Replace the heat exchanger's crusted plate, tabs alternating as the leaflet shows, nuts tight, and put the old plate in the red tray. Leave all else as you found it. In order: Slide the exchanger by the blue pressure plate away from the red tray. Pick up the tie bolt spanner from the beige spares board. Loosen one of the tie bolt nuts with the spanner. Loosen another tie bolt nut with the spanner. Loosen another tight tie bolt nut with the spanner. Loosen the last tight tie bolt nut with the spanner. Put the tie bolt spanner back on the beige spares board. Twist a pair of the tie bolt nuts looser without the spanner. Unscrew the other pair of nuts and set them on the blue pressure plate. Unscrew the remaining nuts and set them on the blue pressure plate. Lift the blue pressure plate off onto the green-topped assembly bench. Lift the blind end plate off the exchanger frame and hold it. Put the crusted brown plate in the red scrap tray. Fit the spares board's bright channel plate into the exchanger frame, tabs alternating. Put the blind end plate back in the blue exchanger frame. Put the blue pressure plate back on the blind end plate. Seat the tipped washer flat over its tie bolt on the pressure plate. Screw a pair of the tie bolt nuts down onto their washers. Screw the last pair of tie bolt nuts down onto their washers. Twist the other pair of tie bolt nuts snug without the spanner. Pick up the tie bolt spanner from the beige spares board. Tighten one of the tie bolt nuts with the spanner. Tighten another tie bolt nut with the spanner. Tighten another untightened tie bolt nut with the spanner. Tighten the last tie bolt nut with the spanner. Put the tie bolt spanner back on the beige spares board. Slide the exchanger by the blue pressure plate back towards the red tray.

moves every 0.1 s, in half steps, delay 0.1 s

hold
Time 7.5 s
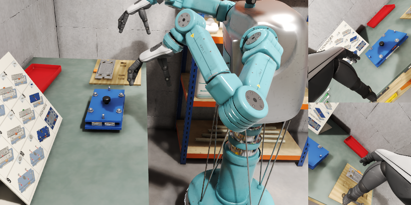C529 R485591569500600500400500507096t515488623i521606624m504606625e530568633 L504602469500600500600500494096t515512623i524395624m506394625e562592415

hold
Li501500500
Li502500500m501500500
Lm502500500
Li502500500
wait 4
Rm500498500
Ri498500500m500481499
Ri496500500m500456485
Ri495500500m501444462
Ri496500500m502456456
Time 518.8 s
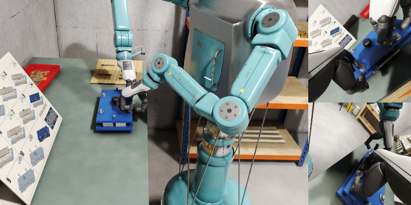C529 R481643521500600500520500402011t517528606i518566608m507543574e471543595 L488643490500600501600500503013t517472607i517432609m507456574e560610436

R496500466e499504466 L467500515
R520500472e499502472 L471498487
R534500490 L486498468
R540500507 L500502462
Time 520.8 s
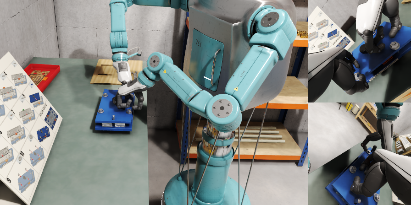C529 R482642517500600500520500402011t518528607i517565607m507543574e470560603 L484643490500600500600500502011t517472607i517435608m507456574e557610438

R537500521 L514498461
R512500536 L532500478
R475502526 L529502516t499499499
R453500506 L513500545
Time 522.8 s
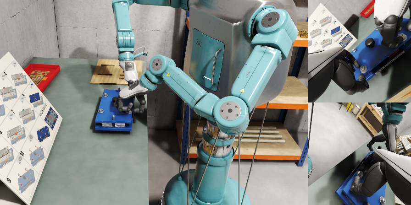C529 R485642522500600500520500402012t518528607i517568609m507543574e471559607 L488643486500600500600500503012t517472606i517433608m507456574e562610435

R458502483 L487500546e471502528
R488502466i500497499 L468502522e470494521
R522500471i500499500 L470500483
R544500492 L486498457
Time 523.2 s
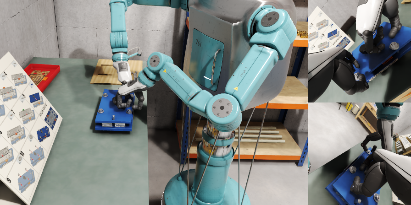C529 R482643517500600500520500402011t518529607i517565608m507543574e470560603 L484643490500600500600500502011t517472606i517435608m507456574e557610438

R529498510 L506500470
R495498517 L516500498
R481500512 L513502515
R489502506
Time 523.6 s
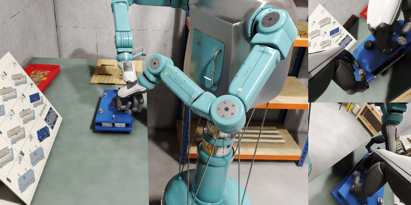C529 R484642519500600500520500402011t518528607i517565608m507543574e471560605 L486643488500600500600500503011t517472606i517435608m507456574e560610436

hold
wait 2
Ri500499500 Li500501500
Rt500503499i501497499m500500498 Lt500497499i500503498m500500498
R501498499500490500500t500501500i500499500m499500500 L501498499500498500500t500499500i500501500m499500500
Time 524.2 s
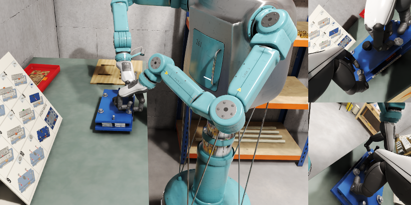C529 R483643520500600500520500402010t518529607i517565608m507543574e471560605 L486643489500600500600500502011t517472606i517435608m507456574e560610436

R506498497500468500500t500503499i500497499m500500499e498506490 L501496496500494500500t500498499i500502499m500500499
R511496494500450500500t500500501i500501500m500500501e498528490 L500494494500492500500t500497499i500503499m500500497
R514496494500438500500e500548486 L500496494500490500500t500500501i500500501m500500501
R508500497500424500500t500499500 L498500496500488500500i500499501
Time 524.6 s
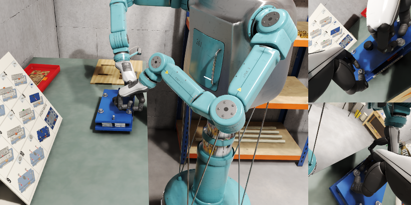C529 R485642519500600500543500410007t518531606i518563607m507543574e471564603 L486642488500600500600500507007t517469605i518438607m506456572e559610437

R506500497499426499500 L499502499500488500500m500500502
R503500497499456499500 Lm500500501
R501500499500484500500
hold
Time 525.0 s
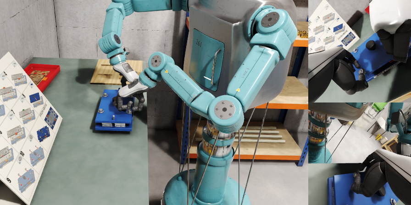C529 R486642518500600500575500433009t518530606i518564607m507543574e470569598 L486642487500600500599500513009t517470607i518436608m506456574e559611438

hold
R499500501500502500500t500501500i500499500 L500500500500502500500t500498500i500502500
R499500501500506500500t500505500i500495500 L500500500500504500500t500495500i500505500
R500500500500508500500 L500500500500506500500
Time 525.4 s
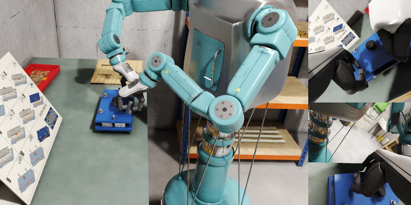C529 R486642519500600500574500433007t518531606i518563607m507543574e470569599 L486642488500600500599500512006t517468607i518438608m506457574e559611438

R500500500500508500500i500495500 L500500500500508500500i500505500
R499500499500510500500t500498500i501495500 L500500500500510500500i501505500
R500502500500510500500i501495500 L501500499500510500500t501503500i501505500
R500502500500510500500i501495500 L501500499500510500500t501499498i501504498
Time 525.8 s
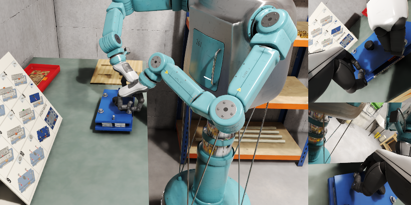C529 R486642519500600500569500428003t518531607i519557608m507543574e470569600 L486642488500600500600500505002t517466607i518442609m506457574e560610436

R500500500500510500500i500498500 L500500500500510500500t501491494i502511492m500500497
R500500500501510501500t500505498i500496498m500500499 L501502501500510500500t502482489i504518486
R499500501499512501500t501513494i502489493m500500497 L501500501500514500500t502480488i504520485m500500497
R497500500499532501500t502520489i504483487e500480514 L500500500500532500500t502479487i505522484m500500497
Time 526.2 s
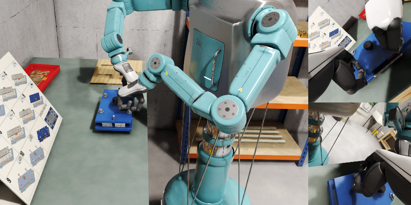C529 R486642518500600500564500423002t518532606i518556608m507543573e471568601 L486642487500600500600500497001t518466606i518442609m506456572e560609435

R496502502500552500500t503521487i505481485m500500497e499460516 L500500500500554500500m500500497
R497502503500562500500t503522486i505478484m500500497 L501502501500566500500m500500497
R500502503500562500500m500500497e505484521 L501502501500566500500m500500497
R500502503501562499500m500500497 L501502501500564500500
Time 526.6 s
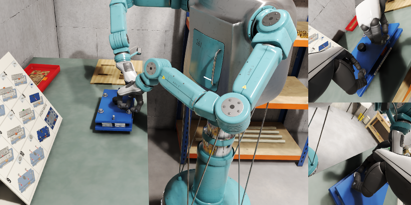C529 R485642519499600500529500404001t518533607i519557609m507544569e471561605 L485642488500600500590500457001t518465606i519442609m506456568e561603428

R502502504501562499500i505478483m500500497 L500502503500564500500m500500497
R502504504500568500500 L501502501500572500500
R502504504500582500500m500500497 L501502501499586499500m500500497
R502504504500596500500 L501502501499598499500
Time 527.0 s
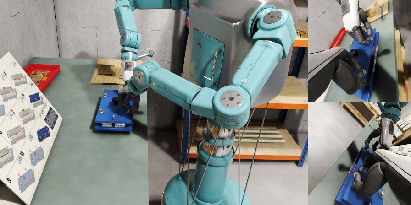C529 R485642519500600501480501402001t518534607i519557609m507544566e473571610 L485642488500600500557500418001t518465606i519442609m506456565e556596427

R502504504500604500500 L501502501500606500500
R503502506499606501500m500501498 L501502501500610500500m500499499
R504502504499606501500e503564426 L503502503500610500500
R504502504500604500500 L503502503500610500500
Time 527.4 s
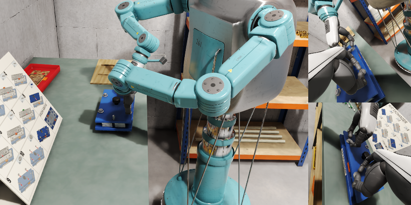C529 R485642519500600500419500441002t518534607i519557609m507544564e475585601 L485642488500600500484500401001t517465606i519442609m506456563e542591437

R506502503500604500500 L503502503499610501500
R507502504501602499500e520552406 L503502503499606501500
R510504501501596499500e495486397 L503502503500600500500e446458587
R510504501501586499500e478430395 L504502501500590500500e457454578
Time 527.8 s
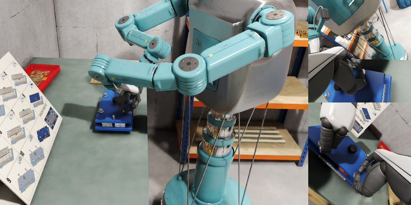C529 R485642520500600499400500508002t518534607i519557609m507545563e476591582 L486642489501600500421501438002t517466606i519442609m506455563e529584455

R507502501501556501500e485438428 L501502501499560501500
R507502501503524500500
R507502501501506499500
L500502500
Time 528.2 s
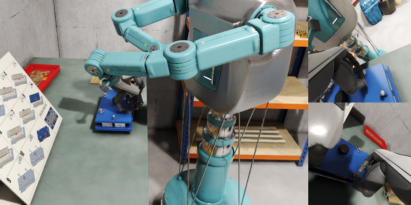C529 R485642520499600499406500533002t518534607i519557609m507545563e474583573 L486642489500600500408500461002t517466606i519442609m506455563e526580462

hold
Rt501512493i503486492 Lt502487493i502513492
Rt500501499i500498499 Lt500499499i500502499
Rt500499500i500501500 L501502499500500500500t500501500i500499500
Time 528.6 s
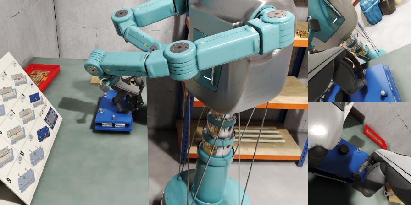C529 R485642520499600499406500533002t518534607i518557609m507545563e474583573 L486642489500600500408500461001t518466606i522443609m506455563e526580462

Rt500498500i500502500 Lt500502500i497497501
Rt500497500i500502500 Lt500503500i499497500
Rt500496500i500502500 Lt500503500i498496500m500500501
Rt500496500i500506499m500499504 Lt500503500i498495499m500501505
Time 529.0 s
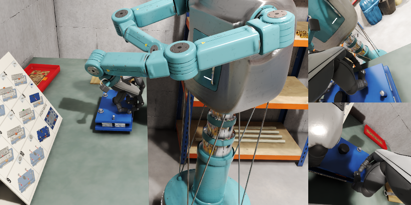C529 R486642520500600499406500533006t518531607i518560609m507545563e474584573 L486642489500600500408500461006t517468606i519440609m506455563e526580462

Rt500499500m500499507 Lt500501500m500502507
Ri499504499m500498507 Lm500501507
Rt499501500i499500500m500500506 Li500500499m500500506
R499500499500480500500i500499500m500500504e489470503 L500500500500486500500m500499504
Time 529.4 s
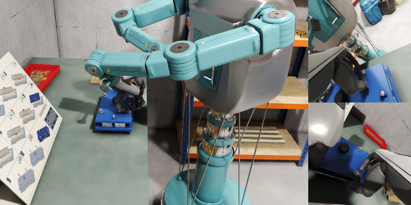C529 R486642520500600500406500533008t518530607i517565608m507543571e474584573 L486642489500600500408500461008t517470606i518436608m506457571e526580462

R497498500500436500500m500501503e477436525 L497498500500458500500
R497496500500400500500 L499496499500432500500m500500502
R497496500500386500500 L499496499500422500500e534512420
R499496499500386500500 L500498500500422500500
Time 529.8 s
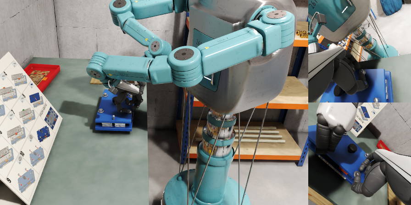C529 R486642520500600500403500474008t517530607i518564608m507544574e470571583 L486642489500600500431500428008t517469606i518436608m506457574e530582450

R499496499500384500500 L499498499500422500500
R499498499500384500500e503442593 L499498499501420501500
R497498497499384499500 L500498497503420500500
R498498496500386497500e505418524 L501500499501422499500e552508439
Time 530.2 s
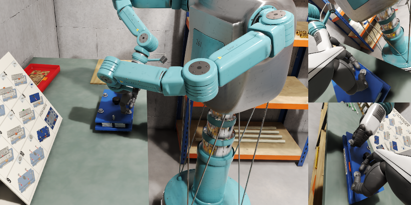C529 R486642519499600501454500411008t517530607i518564608m507544574e470560600 L485641489500600500480499402008t517469606i518436608m506457574e540586436

R500500497500390497500 L500500497501426499500
R499498499500402497500e505396431 L499500499501434501500e526502469
R497496497499434499500e504428435 L501502499501454501500
R493496493496468502500e503466462 L500500500501472501500
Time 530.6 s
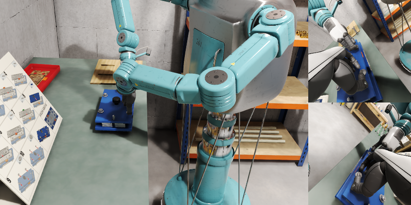C529 R486641519500600501518501402008t517530607i518564608m507544574e471542591 L485641488500600500525500403008t517469606i518436608m506457574e548586427

R497500497499488501500e499492483 L500502500501482499500
Re500496494 L500500500501484499500
Re500500497 L501502499500482500500e505500494
Re499502499 L501500499500482500500
